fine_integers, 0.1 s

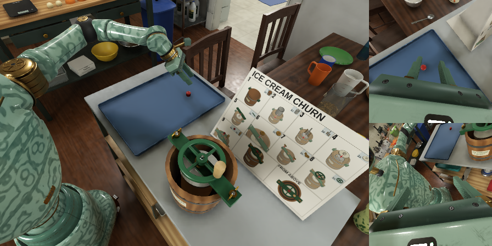R 355 -190 347, -15 82 -55, 93 -7 -37, 110. L 573 503 116, 63 -2 -78, -3 -100 0, 42. Base. Camera 607 -191 686, -4 62 -78, 99 11 4
35502,-19048,34733,-17565,-13340,-5308,11000,57251,50314,11622,29513,-478,10488,4162,0,0,0

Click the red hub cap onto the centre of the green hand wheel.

35535,-19062,34713,-17563,-13347,-5310,11000,56967,51521,7684,29608,49,10542,4162,5,2,-1
